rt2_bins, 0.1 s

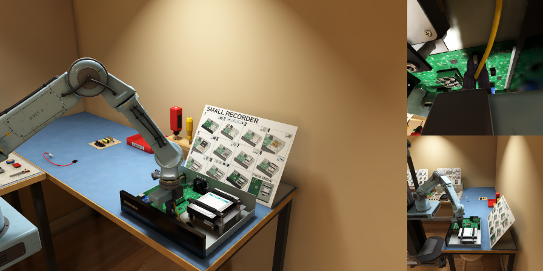R 529 -282 34, 0 0 -100, -100 0 0, 5. Base. Camera -117 -935 656, 72 58 -37, 63 -78 2

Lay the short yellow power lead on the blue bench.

0 128 128 133 128 128 128 255 128 128 128
